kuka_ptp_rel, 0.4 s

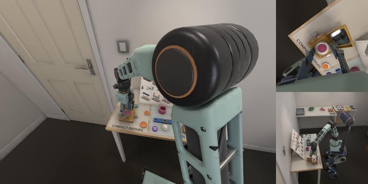R joints -51 23 -2 100 1 57 144, 344 368 57, 0 0 -100, 100 -9 0, 65. Torso joints 225. Base. Camera 0 164 552, 72 27 -64, 34 -94 0

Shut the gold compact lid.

PTP_REL {A1 -0.05, A2 -0.51, A3 -0.01, A4 -0.49, A5 -0.02, A6 0.99, A7 0.05}
GRIP(67.4)
